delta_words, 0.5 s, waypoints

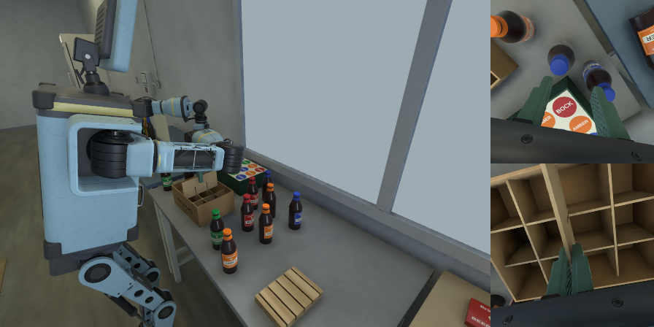R -233 528 969, 1 100 0, -65 0 76, 3. L -270 448 1276, -9 100 3, 21 -1 98, 47. Base. Camera 1444, -1 42 91, 100 3 0

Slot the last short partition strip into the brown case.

R down 58 tipaway 0 open 1 L right 0 B500500500
